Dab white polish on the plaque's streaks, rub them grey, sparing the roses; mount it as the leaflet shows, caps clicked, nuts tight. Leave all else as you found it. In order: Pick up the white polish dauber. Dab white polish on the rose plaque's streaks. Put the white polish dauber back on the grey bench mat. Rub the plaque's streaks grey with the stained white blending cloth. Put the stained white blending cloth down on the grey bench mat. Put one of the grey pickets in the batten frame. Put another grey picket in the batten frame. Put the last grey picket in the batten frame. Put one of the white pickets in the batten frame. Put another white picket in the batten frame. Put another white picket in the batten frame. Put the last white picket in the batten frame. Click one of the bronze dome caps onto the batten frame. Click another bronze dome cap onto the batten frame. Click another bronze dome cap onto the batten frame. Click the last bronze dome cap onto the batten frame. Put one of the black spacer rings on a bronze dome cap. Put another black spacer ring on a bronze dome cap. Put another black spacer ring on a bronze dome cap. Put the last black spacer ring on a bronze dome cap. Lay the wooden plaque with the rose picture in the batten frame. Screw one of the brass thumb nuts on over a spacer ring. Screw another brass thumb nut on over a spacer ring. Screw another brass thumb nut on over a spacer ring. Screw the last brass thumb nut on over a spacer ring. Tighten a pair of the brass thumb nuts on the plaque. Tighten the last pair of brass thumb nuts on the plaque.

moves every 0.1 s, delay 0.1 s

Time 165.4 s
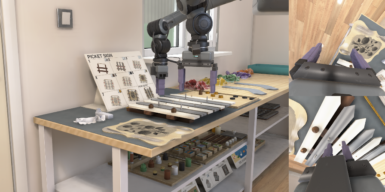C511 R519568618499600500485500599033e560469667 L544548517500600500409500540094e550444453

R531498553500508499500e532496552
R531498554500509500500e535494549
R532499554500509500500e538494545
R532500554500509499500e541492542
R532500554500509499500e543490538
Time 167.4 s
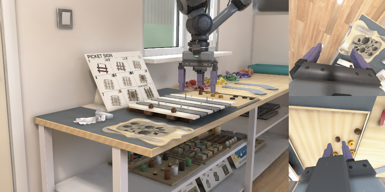C511 R583576728500600499542500591033e635453721 L544548517500600500409500540094e550444453

R500509500
hold
hold
hold
R500503499500497500500
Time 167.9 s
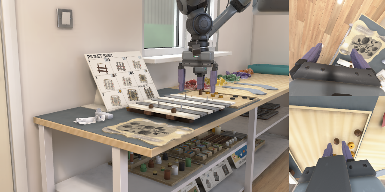C511 R584580728500600500541500591033e634455721 L544548517500600500409500540094e550444453

R500507499500494500500
R500512499501492500500
R500516499501491500500
R500516499500494500500
R500512500
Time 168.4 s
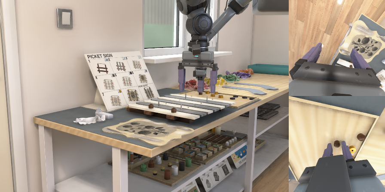C511 R584586727500600500530500595033e631458721 L544548517500600500409500540094e550444453

R500507500
hold
R500501500
R500501500500500500476
hold
